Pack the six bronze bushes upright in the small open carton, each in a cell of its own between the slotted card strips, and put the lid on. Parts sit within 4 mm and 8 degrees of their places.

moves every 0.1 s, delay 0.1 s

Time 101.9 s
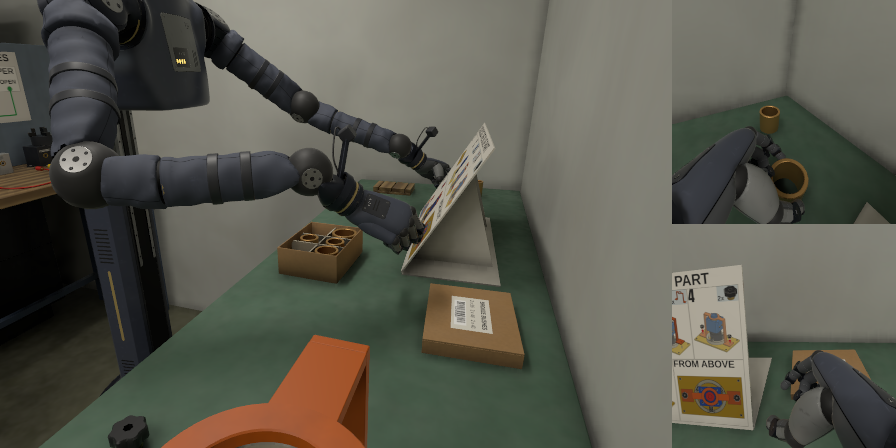C520 R527571424531574559589500454022t516521624i515573625m506543574r490541565l478539559e411535393 L588586557553575460440500420035t515488624i515419625m506457575r490460566l479461559e473525573

Lt500494500i500508500m500500499r500500499
Lt501486498i502516498m500500497r500500497l500500498
Lt501480497i502521497l501500497
Lm500500497r500500497
Lt501479496i501522496m500500497r500500497l501499497
Li502522496m500500497r500500497
Lm500500497r500500497l500500498
Lt502480497m500500497r500500497l500500498
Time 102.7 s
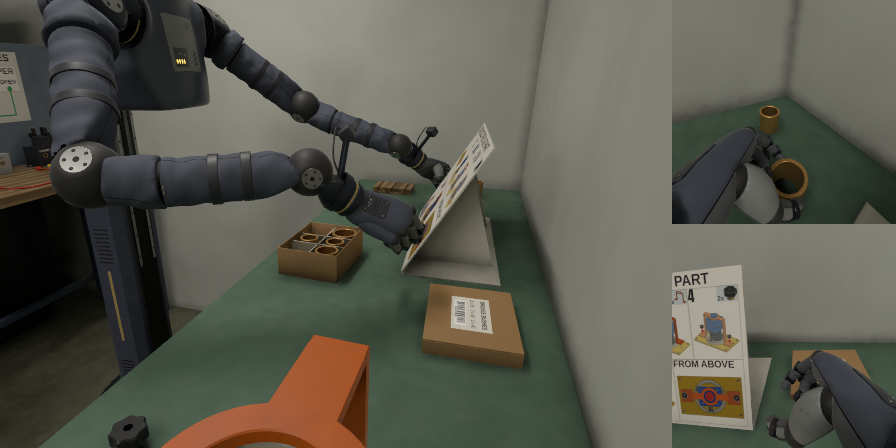C520 R527571424531574559589500454022t516521624i515573625m506543574r490541565l478539559e411535393 L588586557553575460440500420032t515485624i515421625m506456569r490460561l479460555e473525573

L500496500
L500482500m500500497r500499497l500499498
L500463500
L499450500i502521496m500500497l500499498e498490528
L495444499e498487529
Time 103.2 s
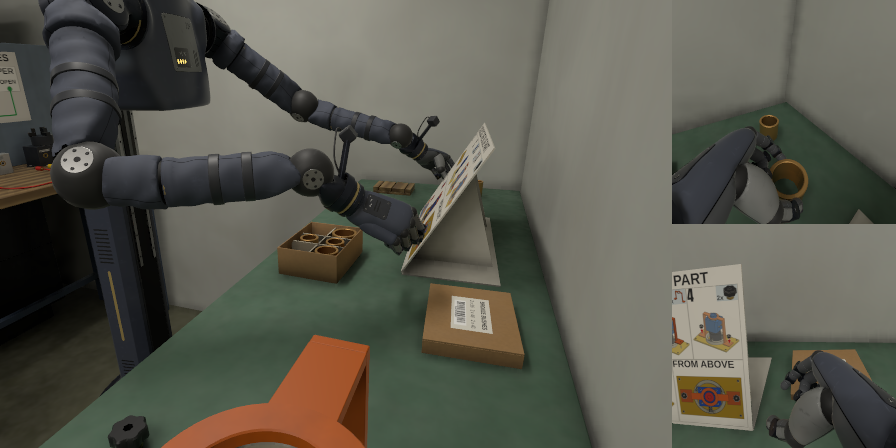C520 R527571424531574559589500454022t516521624i515573625m506543574r490541565l478539559e411535393 L588573557553575460440500420032t514486624i515421625m506456565r490459557l479460552e472523581

L486445495500502500500t503479496m500499498r499499499l500499499e494490530
L477450491500505500500e490492531
L469456488500506500500e487493531
L465459486500507500500r500498499l500499500e487493529
L462462484500507500500e487492526
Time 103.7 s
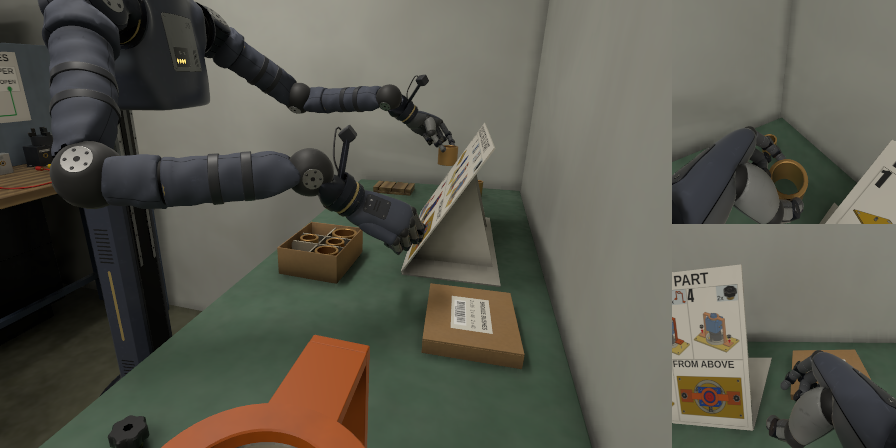C520 R527571424531574559589500454022t516521624i515573625m506543574r490541565l478539559e411535393 L577549552550575457435500424032t515486624i514421625m506455563r490458557l478459551e468519594

L462463483500507500500e489491522
L462467479499507500500e491493517
L462473473499507500500e494496510
L463483466500507500500e498501501
L466493460500506500500e501507493
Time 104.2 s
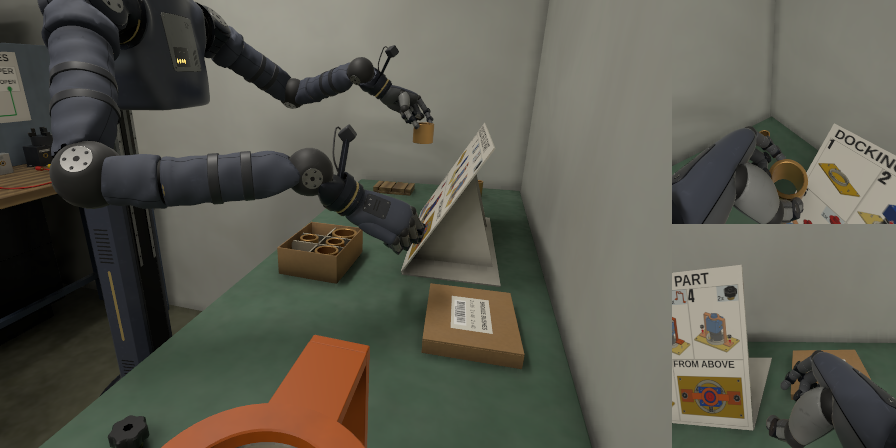C520 R527571424531574559589500454022t516521624i515573625m506543574r490541565l478539559e411535393 L556533540545575451426500433032t515486624i514421625m506455563r490457556l478458551e462516605

L471505455500505500500e504513484
L476513453500504500500e505516478
L479520454499503500500e504519473
L482524455499503500500e502520471
L483525456500503500500e502519469
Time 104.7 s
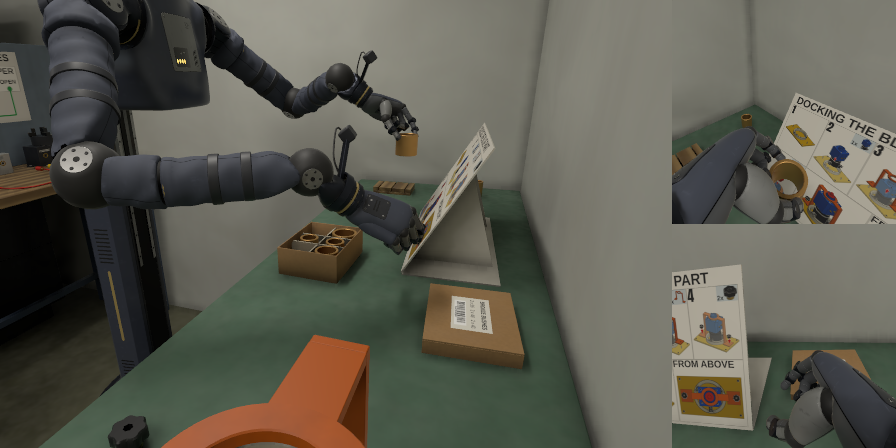C520 R527571424531574559589500454022t516521624i515573625m506543574r490541565l478539559e411535393 L541541513540575447421500439032t515486624i514421625m506455563r490457556l478458551e464526592

L482525456500502500500e500518469
L478525457500502500500t501479496e498517470
L474522458500503500500e495517472
L469519462500504500500e493516476
L463517465500505500500e490515480
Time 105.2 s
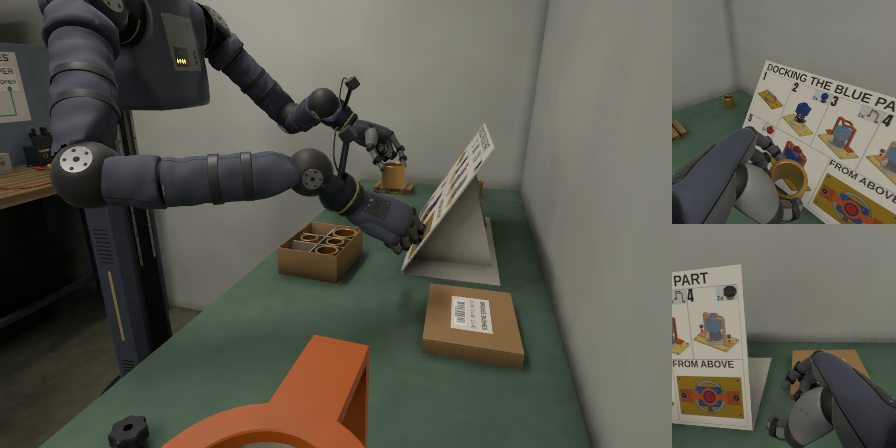C520 R527571424531574559589500454022t516521624i515573625m506543574r490541565l478539559e411535393 L528555489538575445417500444032t514486624i514421625m506455563r490457556l478458551e462535576

L458513470499505500500e488514485
L454509475499506500500e487513489
L451506480500506500500e486512492
L448503483500506500500e485511494
L448504485500506500500e484511495
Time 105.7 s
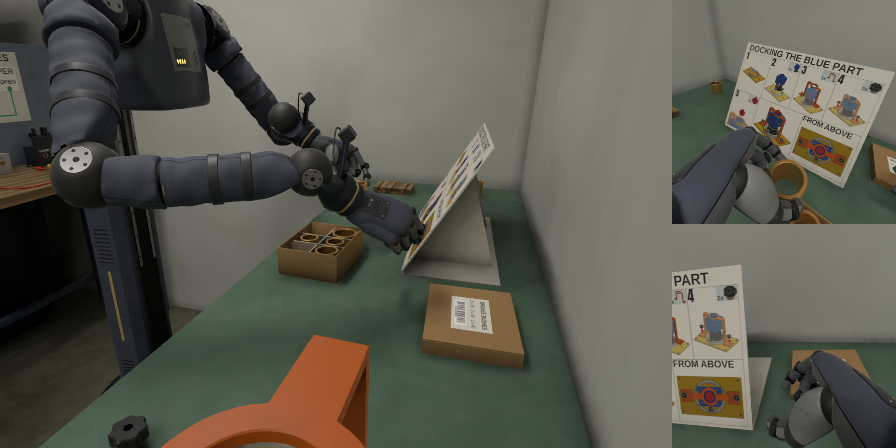C520 R527571424531574559589500454022t516521624i515573625m506543574r490541565l478539559e411535393 L505560476532575442412500452032t514486624i514421625m506455563r490457556l478458551e457541570

L452509487500506500500e484511495
L468518491500504500500e486509499
L485523496e489506502
L496516499500501501500
L499505501
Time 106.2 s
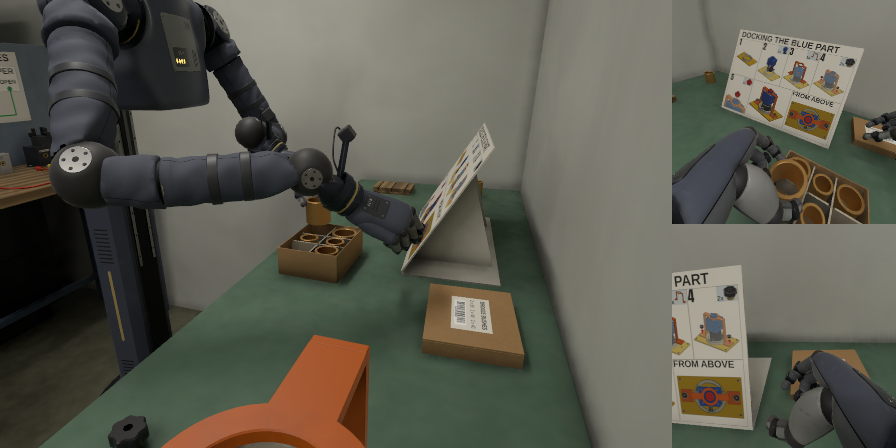C520 R527571424531574559589500454022t516521624i515573625m506543574r490541565l478539559e411535393 L487569471528575440409500458032t513486624i514421625m506455563r490457556l478458551e448546569

L500499501
hold
hold
L500501500
L501504501t504479497
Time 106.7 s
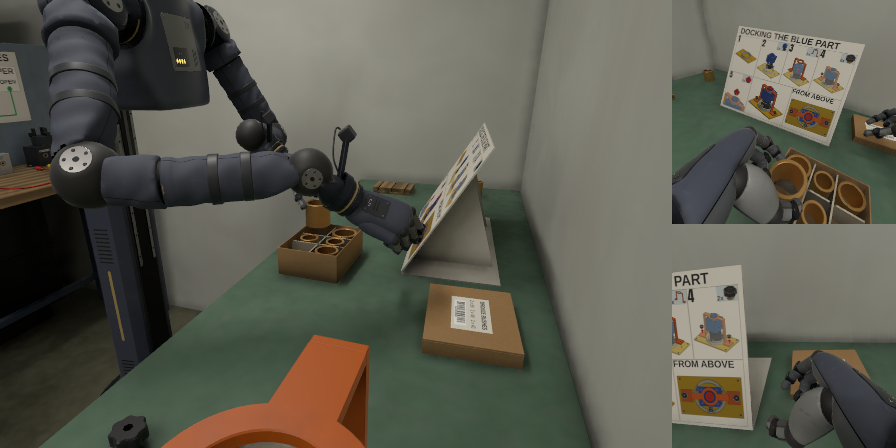C520 R527571424531574559589500454022t516521624i515573625m506543574r490541565l478539559e411535393 L487569471527575440409500458032t514486624i514421625m506455563r490457556l478458551e448546569

L500505501
L500504501
L500504500
L500504500
L499504500
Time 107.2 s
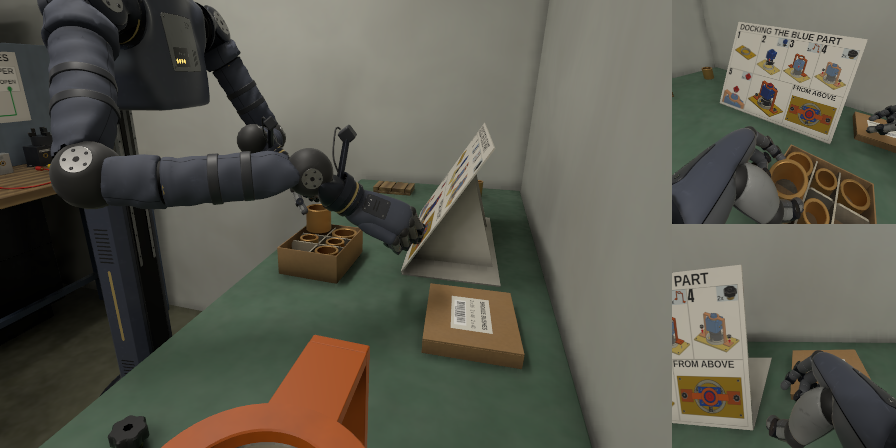C520 R527571424531574559589500454022t516521624i515573625m506543574r490541565l478539559e411535393 L488572471527575440409500458033t515486624i514421625m506455563r490457556l478458551e447547569

L499504501
L499504501
L500504501
L500505501
L499505500
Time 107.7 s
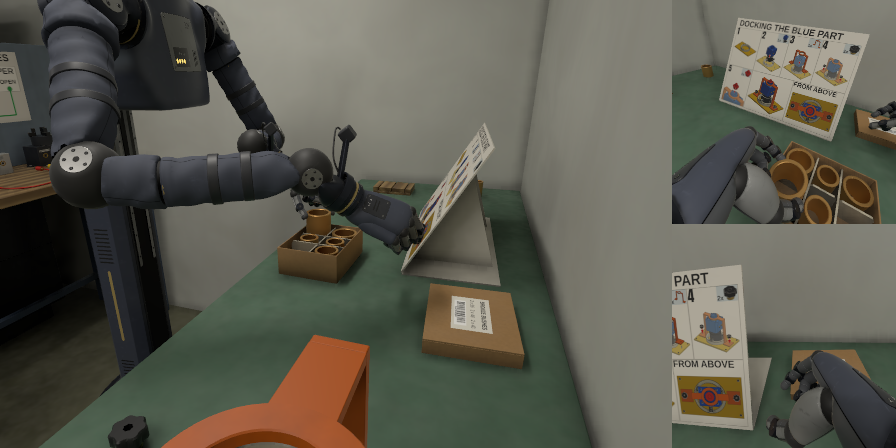C520 R527571424531574559589500454022t516521624i515573625m506543574r490541565l478539559e411535393 L488575471527575440409500458033t515486624i514421625m506455563r490457556l478458551e446547570

L499504500t501479496
L500504500
L500504501
L499504501e502499501
L499504501
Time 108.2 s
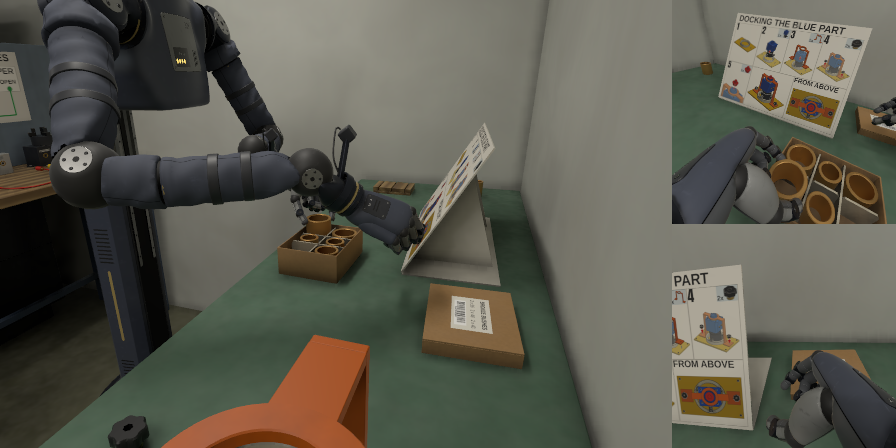C520 R527571424531574559589500454022t516521624i515573625m506543574r490541565l478539559e411535393 L488578471527575440409500458032t514486624i514421625m506455563r490457556l478458551e445548570

L500504500
L500505500
L499504500
L499503501
L500502501
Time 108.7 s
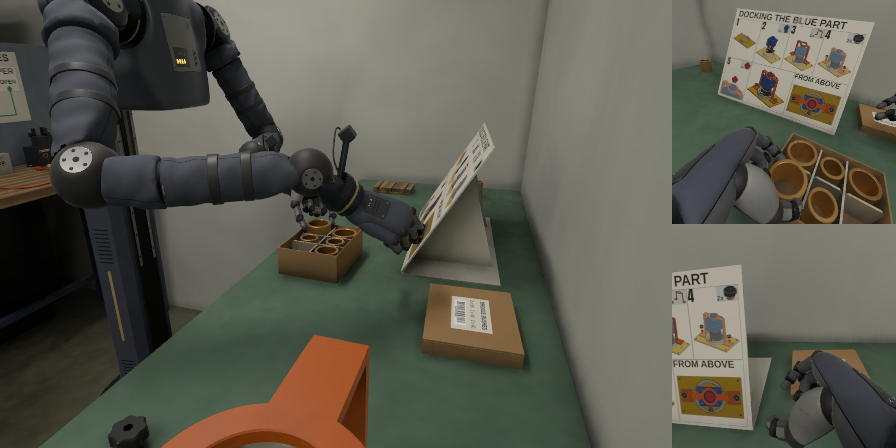C520 R527571424531574559589500454022t516521624i515573625m506543574r490541565l478539559e411535393 L488581471527575440409500458032t514486624i514421625m506455563r490457556l478458551e445548570

hold
hold
hold
L499499500t502489499i502511499
Lt500501500i500501500
Lt500502500i500499500
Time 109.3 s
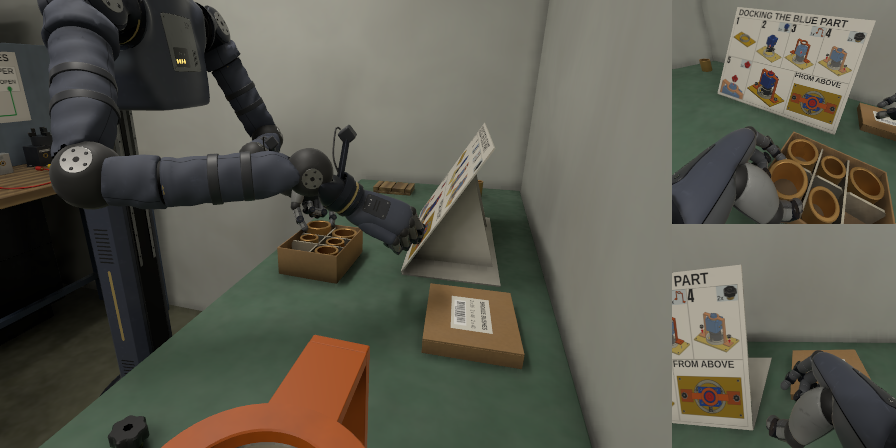C520 R527571424531574559589500454022t516521624i515573625m506543574r490541565l478539559e411535393 L488582471527575440409500458033t514486624i514420625m506455563r490457556l478458551e445548570

Lt500502500i500498500
hold
Li500499500m500501502r500501502l500501501
Lm500501503l500501502
Lt500501500
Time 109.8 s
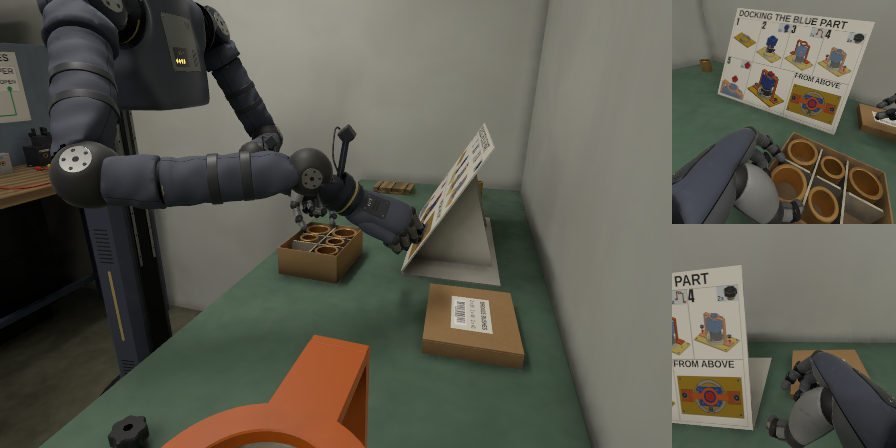C520 R527571424531574559589500454022t516521624i515573625m506543574r490541565l478539559e411535393 L488581471528575440409500458035t514488624i514419625m506456565r490458557l478459552e445548570

Lr500500501
L500496500
L500487500
L500481500m500500503r500500502l501501502
L500481500m500500505r500500503l501502503e506497499
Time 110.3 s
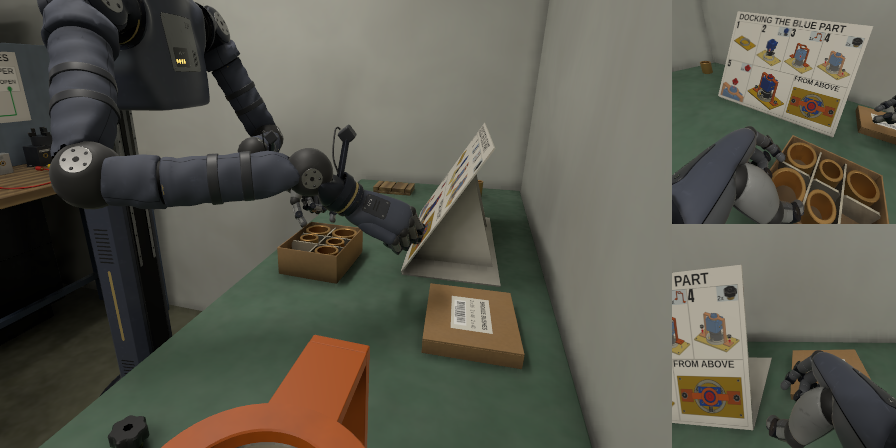C520 R527571424531574559589500454022t516521624i515573625m506543574r490541565l478539559e411535393 L488577471527575440409500458036t514488624i514419625m506456566r490458559l478459553e446548570

L500486500t501499500i501500500m500500506r500502506l500501502e506497499
Lm500500505l500500502
L500499500l500500502
Lm500500502r500500502
Ll500500502
B504500496
